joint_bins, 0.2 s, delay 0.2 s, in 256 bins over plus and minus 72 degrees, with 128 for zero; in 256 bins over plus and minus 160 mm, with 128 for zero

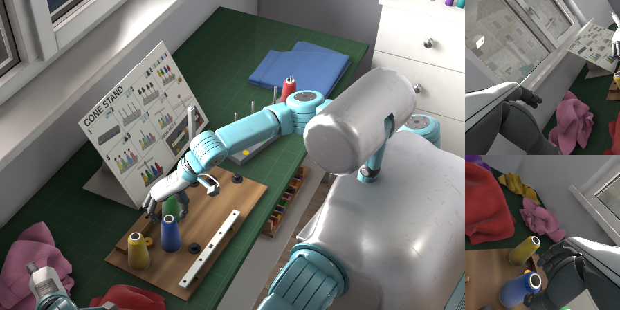R joints 86 10 -82 85 55 -61 33, 554 78 859, 1 0 -100, 71 71 1, 50, tips 15 14 124, 24 79 125, 7 79 125. L joints 24 52 28 105 76 -80 -18, 515 459 996, 34 -14 -93, -88 31 -36, 96, tips 15 12 123, 21 -106 124, 4 -106 125. Torso joints 226. Base. Camera -173 812 2034, 43 -59 -69, -81 -59 0

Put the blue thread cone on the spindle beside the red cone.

127 128 128 127 127 129 128 97 128 129 128 128 126 128 128 126 128 128 128 128 128 128 128 128 255 128 128 128 128 128 128 128 128 128 128 128 128 128
